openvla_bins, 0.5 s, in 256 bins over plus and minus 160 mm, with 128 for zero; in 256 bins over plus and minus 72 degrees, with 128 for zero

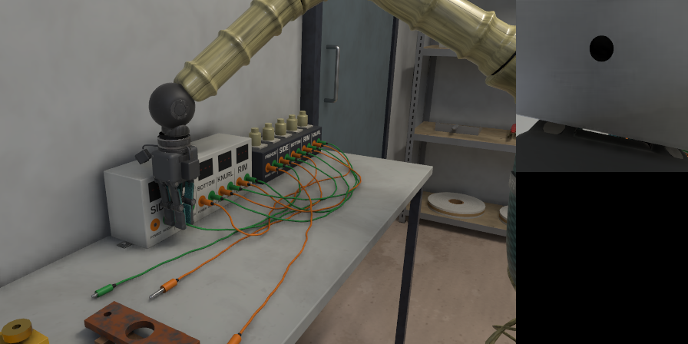R -164 93 912, 0 95 32, 54 -27 80, 11. Camera 433, -1 -95 -32

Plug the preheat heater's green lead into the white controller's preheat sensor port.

128 125 127 128 128 128 54
